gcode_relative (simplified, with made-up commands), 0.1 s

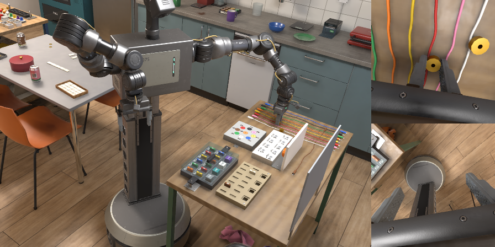R 378 -200 294, 0 0 -100, 0 -100 0, 110. L 209 734 -9, 0 0 -100, 49 -87 0, 23. Base. Camera 1618 -606 1169, -74 38 -55, 42 90 6

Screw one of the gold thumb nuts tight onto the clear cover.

T2 G91 G1 X0.6 Y-0.8 Z12.0 A0.0 B0.0 C0.0 S0.3
